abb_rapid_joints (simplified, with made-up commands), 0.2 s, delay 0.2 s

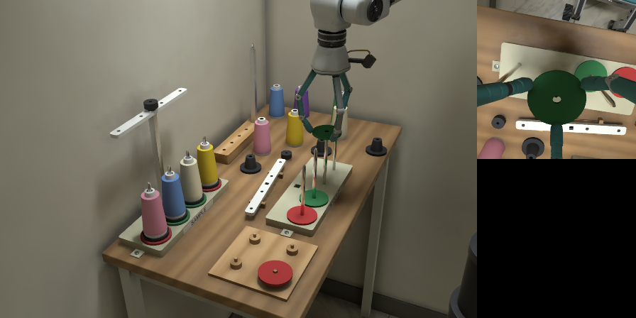R joints 75 59 -94 133 73 -84 0, 423 -204 169, 0 0 -100, 26 97 0, 61, tips 0 -37 199, 32 19 199, -32 19 199. Torso joints 460. Base. Camera -1 799 714, 48 -72 -50, -84 -54 -4
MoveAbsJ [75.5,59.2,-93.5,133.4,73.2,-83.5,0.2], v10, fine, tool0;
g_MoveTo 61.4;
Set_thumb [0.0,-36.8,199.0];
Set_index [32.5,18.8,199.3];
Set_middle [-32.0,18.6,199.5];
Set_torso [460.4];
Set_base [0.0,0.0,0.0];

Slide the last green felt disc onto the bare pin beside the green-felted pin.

MoveAbsJ [70.5,58.0,-96.2,130.0,66.8,-79.6,-0.4], v150, fine, tool0;
g_MoveTo 46.5;
Set_thumb [0.0,-28.5,198.1];
Set_index [21.7,12.6,197.3];
Set_middle [-21.5,12.1,197.5];
